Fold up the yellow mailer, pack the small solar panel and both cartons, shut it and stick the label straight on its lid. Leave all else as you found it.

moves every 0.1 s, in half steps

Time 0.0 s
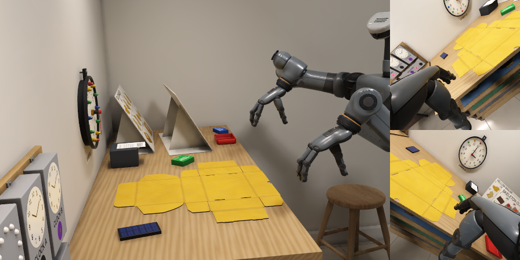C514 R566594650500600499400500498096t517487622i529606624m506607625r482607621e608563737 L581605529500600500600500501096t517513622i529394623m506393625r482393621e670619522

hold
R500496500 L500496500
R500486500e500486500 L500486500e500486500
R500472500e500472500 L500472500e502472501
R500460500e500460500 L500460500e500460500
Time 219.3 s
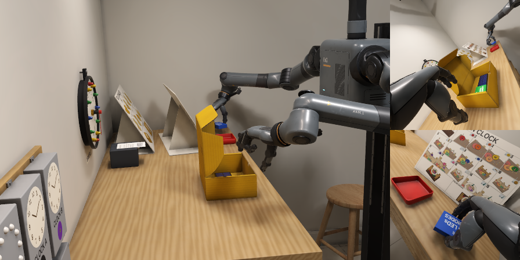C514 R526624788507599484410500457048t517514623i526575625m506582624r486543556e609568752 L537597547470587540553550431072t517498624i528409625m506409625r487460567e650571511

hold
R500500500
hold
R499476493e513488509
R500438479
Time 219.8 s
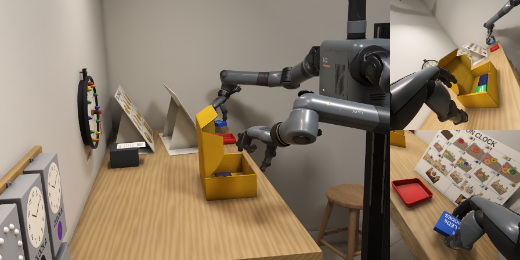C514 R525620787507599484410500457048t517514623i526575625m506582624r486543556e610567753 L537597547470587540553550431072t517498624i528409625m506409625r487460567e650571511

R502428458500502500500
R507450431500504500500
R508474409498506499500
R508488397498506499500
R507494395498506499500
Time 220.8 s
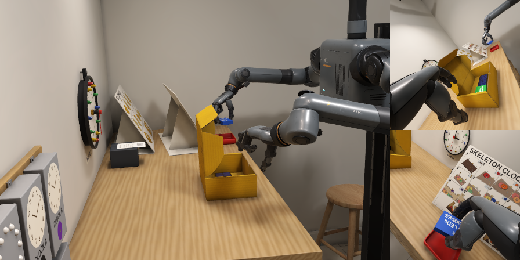C514 R529609735506599484406501467048t517514623i526575625m506582624r486543556e637567755 L537597547470587540553550431072t517498624i528409625m506409625r487460567e650571511

R508494393498506499500
R508494393498506499500
R508492393497506501500
R508492393497506501500
R508494393498506499500
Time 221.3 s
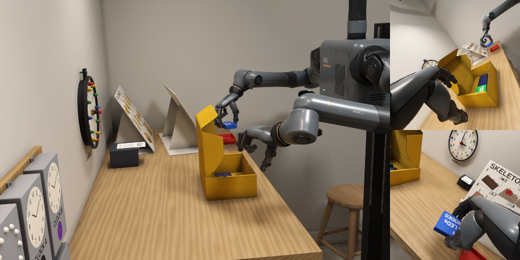C514 R531608705506598483404501473048t517514623i526575625m506582624r486543556e636568754 L537597547470587540553550431072t517498624i528409625m506409625r487460567e650571511

R508494393500506500500
R508494393500506500500
R508494393498506499500
R509494394498506499500
R510494392498506499500
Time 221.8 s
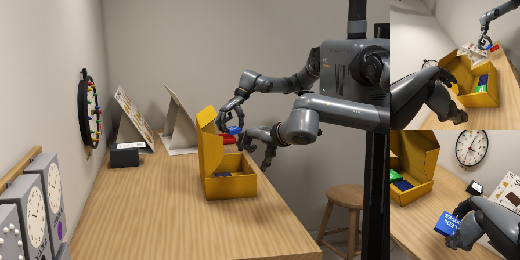C514 R533607676505599484402502479048t517514623i526575625m506582624r486543556e621573752 L537597547470587540553550431072t517498624i528409625m506409625r487460567e650571511

R509494391498508499500
R508494393498506499500
R508494393498506499500
R505496394498506499500
R501498394500506500500
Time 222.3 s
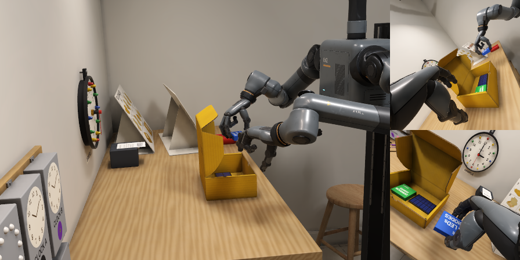C514 R534605646505598483401502486048t517514623i526575625m506582624r486543556e599586737 L537597547470587540553550431072t517498624i528409625m506409625r487460567e650571511

R496500393500506500500
R492502393498506499500
R488504396498506499500
R486504395500506500500t503510499e442506405
R484504394500506500500e447498404
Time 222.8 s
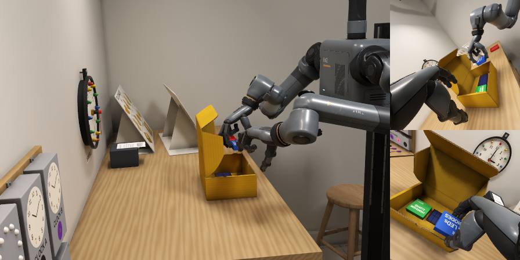C514 R531606617504598483400502492048t517514623i526575625m506582624r486543556e580592711 L537597547470587540553550431072t517498624i528409625m506409625r487460567e650571511

R487504418
R495502463
hold
hold
hold
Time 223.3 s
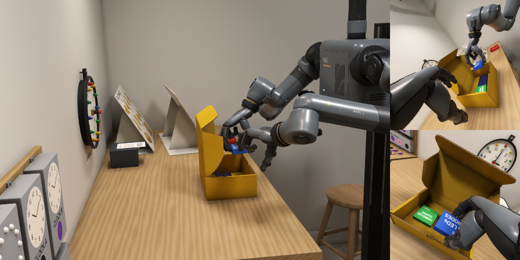C514 R530607609504598483400502493048t518514623i526575625m506582624r486543556e576591701 L537597547470587540553550431072t517498624i528409625m506409625r487460567e650571511

R500500500
hold
R500500500
R500500500
hold
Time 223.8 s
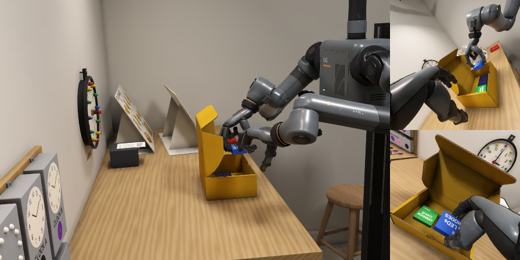C514 R530607609504598482400502493048t518514623i526575625m506582624r486543556e576591701 L537597547470587540553550431072t517498624i528409625m506409625r487460567e650571511

hold
R470520500501500503500t501510499
R443544501500500504500
R448562499500500504500
R467572498
